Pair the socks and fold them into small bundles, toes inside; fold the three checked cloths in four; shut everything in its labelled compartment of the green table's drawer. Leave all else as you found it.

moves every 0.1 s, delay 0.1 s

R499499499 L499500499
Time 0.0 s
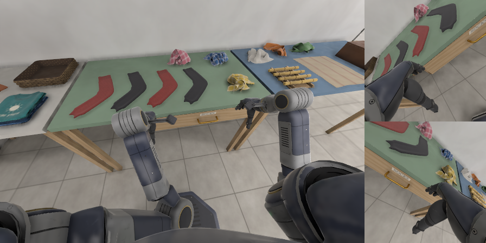C552 R573613345500600500489500599096t515488623i521606624m504606625r487607622l472604602e594616269 L468613326500600500511500401096t515512623i521394624m504394625r487393622l472396602e493615252

R499498499 L499498499
R499494499e500494500 L499494499e500494500
R500488499e500488500 L500488499e500489499
R500483499e499484499 L499483499e499484499
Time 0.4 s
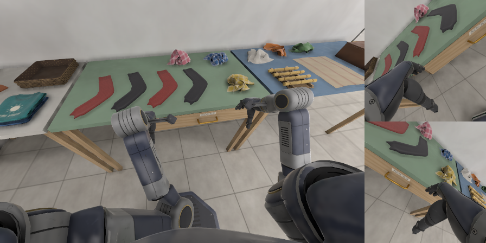C552 R573613345500600500489500599096t515488623i521606624m504606625r487607622l472604602e594617269 L467613326500600500511500401096t515512623i521394624m504394625r487393622l472396602e493616252

R499479499e500480500 L499479499e500480500
R499474499e502477502 L499475499e502476502
R499472499e503475504 L499473499e503475504
R499475499e501477502 L499476499e501477502
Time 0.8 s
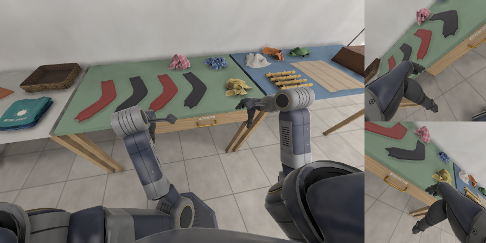C552 R573612345500600500489500599096t515488623i521606624m504606625r487607622l472604602e595617269 L468612326500600500511500401096t515512623i521394624m504394625r487393622l472396602e493616253

R499477499e500478501 L499477499e501478501
R499479499e499480500 L499479499e500480500
R499479499e500480500 L499480499e500480500
R499478499e500479500 L499480499e500480500
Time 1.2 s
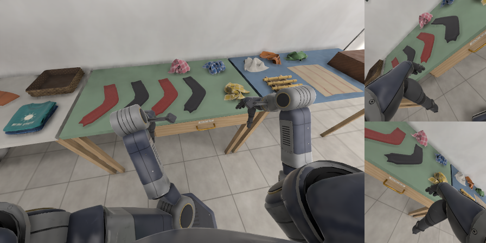C552 R573611345500600500489500599096t515488623i521606624m504606625r487607622l472604602e595616270 L467611326500600500511500401096t515512623i521394624m504394625r487393622l472396602e494615254

R499478499e500479500 L500478499e500479500
R499478499e500479500 L500478499e500479500
R499478499e500479500 L499479499e500479500
R499479499e500479500 L499479499e500479500
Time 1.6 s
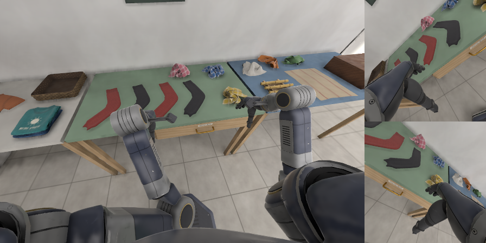C552 R573611345500600500489500599096t515488623i521606624m504606625r487607622l472604602e595616270 L468611326500600500511500401096t515512623i521394624m504394625r487393622l472396602e493615253

R499480499e499480499 L499480499e499480499
R500478499e500479500 L499478499e500479500
R500478499e500479500 L499478499e500479500
R499478498e500479500 L499478499e500479500
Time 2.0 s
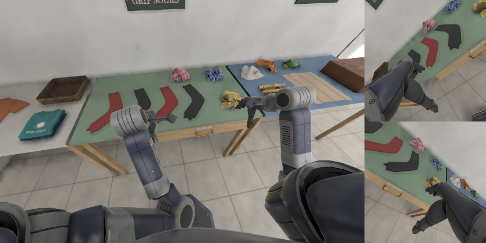C552 R573611346500600500489500599096t515488623i521606624m504606625r487607622l472604602e595616270 L468611326500600500511500401096t515512623i521394624m504394625r487393622l472396602e493615253

R499478498e500479500 L499479498e500479500
R499480499e499480499 L499482498e499481498
R499485499e497484496 L499486499e497484495
R499492499e498490497 L499491499e498490497
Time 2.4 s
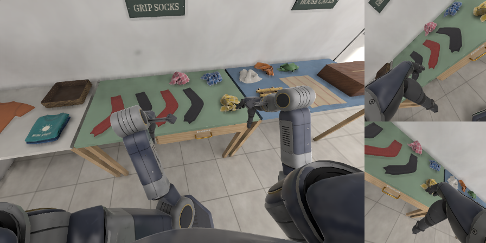C552 R573612345500600500489500599096t515488623i521606624m504606625r487607622l472604602e595617269 L467612326500600500511500401096t515512623i521394624m504394625r487393622l472396602e493616253

hold
hold
R499498499
hold
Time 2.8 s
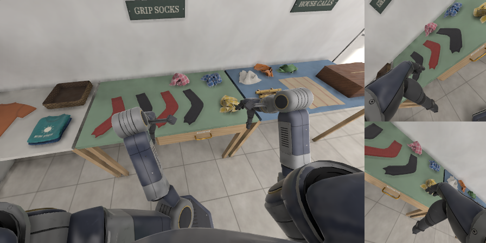C552 R573613345500600500489500599096t515488623i521606624m504606625r487607622l472604602e594616268 L468613326500600500511500401096t515512623i521394624m504394625r487393622l472396602e492615252

hold
B501501500
B506503500
B514508501
B524514502
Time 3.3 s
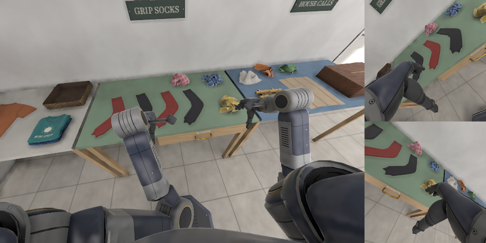C552 R572613346500600500489500599096t515488623i521606624m504606625r487607622l472604602e594616269 L467613327500600500511500401096t515512623i521394624m504394625r487393622l472396602e492615253

B533519503
B540523503
B546526504
B551529504
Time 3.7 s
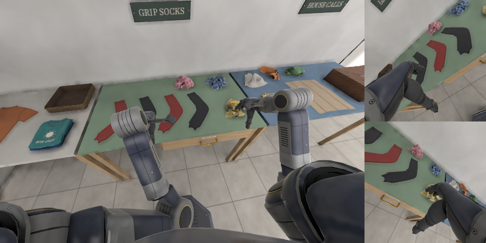C552 R572613346500600500489500599096t515488623i521606624m504606625r487607622l472604602e594616269 L467613327500600500511500401096t515512623i521394624m504394625r487393622l472396602e492615253

B554531505
B556533505
B558533505
B557532504
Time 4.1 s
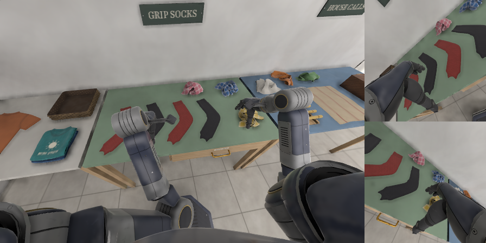C552 R572613346500600500489500599096t515488623i521606624m504606625r487607622l472604602e594616269 L467613326500600500511500401096t515512623i521394624m504394625r487393622l472396602e492615252

B555531504
B551529504
B546527504
B539523503
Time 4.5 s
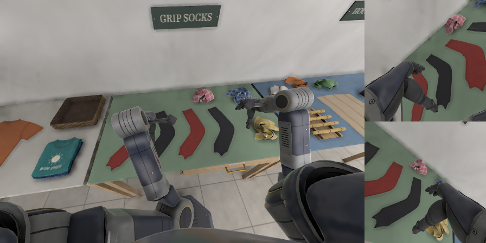C552 R573613345500600500489500599096t515488623i521606624m504606625r487607622l472604602e594616268 L468613326500600500511500401096t515512623i521394624m504394625r487393622l472396602e493615251

B532519503
B525514502
B516509501
hold
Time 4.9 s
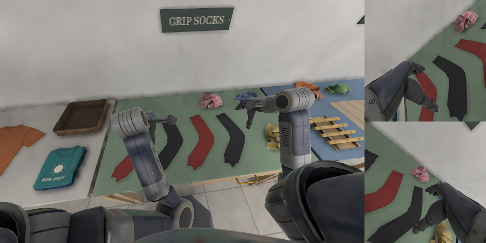C552 R573613345500600500489500599096t515488623i521606624m504606625r487607622l472604602e595616267 L468613326500600500511500401096t515512623i521394624m504394625r487393622l472396602e493615251

hold
hold
hold
hold
